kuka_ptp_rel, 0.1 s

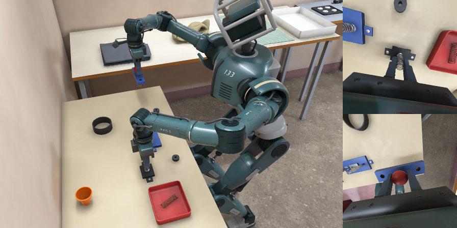R joints 112 50 -88 101 -72 105 -126, 435 -232 996, -1 0 -100, 0 -100 0, 38. L joints 109 39 -113 91 105 -80 47, 505 208 858, 0 0 -100, 0 100 0, 18. Torso joints 266. Base. Camera 613 945 1691, -21 -74 -63, -96 28 -1

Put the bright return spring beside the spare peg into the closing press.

R: GRIP(25.4)
L: PTP_REL {A1 0.40, A2 0.00, A3 0.29, A4 -0.08, A5 0.29, A6 -0.57, A7 -0.06}
L: GRIP(7.5)
